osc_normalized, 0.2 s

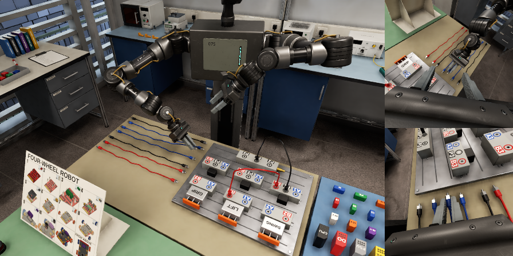R 446 -105 54, 20 68 -71, 96 -29 0, 12. L 455 2 314, 17 -69 -71, -97 -24 0, 64. Base. Camera 1378 153 940, -75 -21 -62, -23 97 -4

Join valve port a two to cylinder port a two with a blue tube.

[-0.018, -0.072, 0.334, 0.056, -0.011, -0.002, 1.00, 0.000, 0.000, 0.000, 0.000, 0.000, 0.000, -0.16, 0.000, 0.000, 0.000]
